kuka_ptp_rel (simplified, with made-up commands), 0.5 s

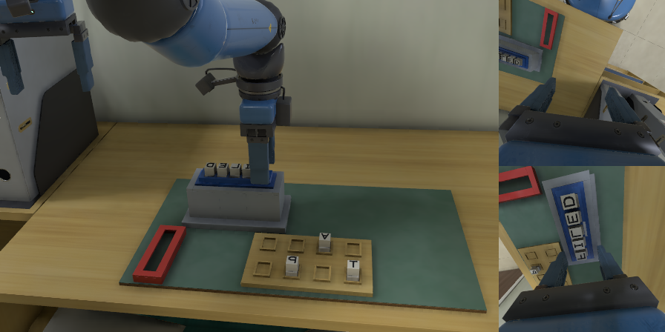R joints 19 25 51 0 -76 80, 538 -374 100, -1 0 -100, 99 -16 -1, 57. L joints -33 30 72 0 -102 33, 527 -71 259, 0 0 -100, 0 100 0, 94. Torso joints 845. Camera -232 -375 518, 88 3 -48, 0 -100 -5

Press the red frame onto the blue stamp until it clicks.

R: PTP_REL {A1 -1.65, A2 -4.98, A3 11.63, A4 -0.04, A5 -6.60, A6 -3.35}
L: PTP_REL {A1 0.01, A2 -0.11, A3 0.24, A4 0.01, A5 -0.09, A6 -0.01}
